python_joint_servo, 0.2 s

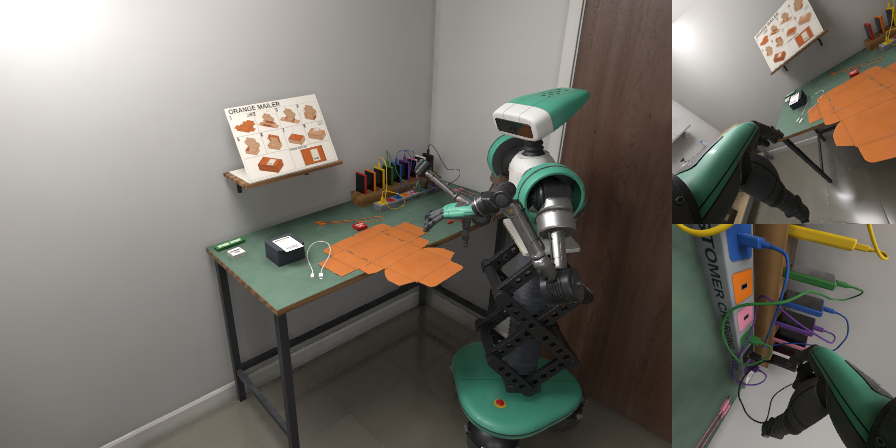R joints 14 13 31 109 -56 -86 -22, 294 -635 979, -70 -58 -43, 64 -77 0, 60, tips 15 -3 124, 15 101 125, 6 43 74, -10 41 66, -22 39 60. L joints 7 48 45 132 85 -96 -6, 370 342 1129, 24 -13 -96, -84 46 -27, 96, tips 15 12 123, 21 -106 124, 4 -106 125, -13 -107 122, -28 -104 102. Torso joints 273. Base. Camera 599 1631 1763, 7 -91 -42, -100 -6 -4
right.servo_j([0.253, 0.222, 0.550, 1.903, -0.981, -1.503, -0.376])
right.gripper.move(0.060)
right.move_thumb(0.015, -0.003, 0.124)
right.move_index(0.015, 0.101, 0.125)
right.move_middle(0.006, 0.043, 0.074)
right.move_ring(-0.010, 0.041, 0.066)
right.move_little(-0.022, 0.039, 0.060)
left.servo_j([0.125, 0.831, 0.778, 2.307, 1.483, -1.682, -0.112])
left.gripper.move(0.096)
left.move_thumb(0.015, 0.012, 0.123)
left.move_index(0.021, -0.106, 0.124)
left.move_middle(0.004, -0.106, 0.125)
left.move_ring(-0.013, -0.107, 0.122)
left.move_little(-0.028, -0.104, 0.102)
torso.move(0.273)
base.move(0.000, 0.000, 0.000)

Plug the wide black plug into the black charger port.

right.servo_j([0.269, 0.230, 0.562, 1.879, -0.964, -1.491, -0.370])
right.gripper.move(0.045)
right.move_thumb(0.015, 0.008, 0.117)
right.move_index(0.015, 0.089, 0.123)
right.move_little(-0.021, 0.039, 0.060)
